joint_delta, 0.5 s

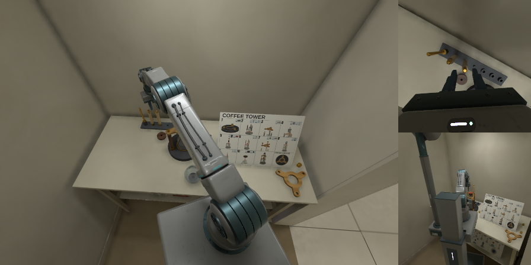R joints -12 66 -5 50 6 56 -2, 772 129 184, 13 2 -99, 16 -99 0, 36. Torso joints 597. Base. Head -19 52. Camera -5 125 861, 58 -21 -79, -33 -94 0

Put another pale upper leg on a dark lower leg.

R502549503484501467500500 B500500500
